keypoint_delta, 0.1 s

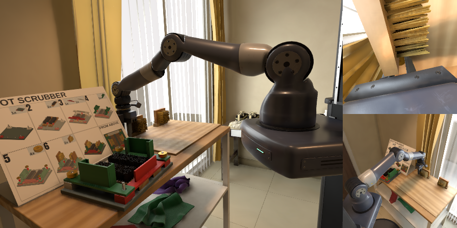R -228 292 962, 1 100 0, 89 -1 -46, 27. Base. Camera 314, -1 20 98, 100 6 0

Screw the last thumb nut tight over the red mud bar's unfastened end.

R500500500524500488476500512 B500500500
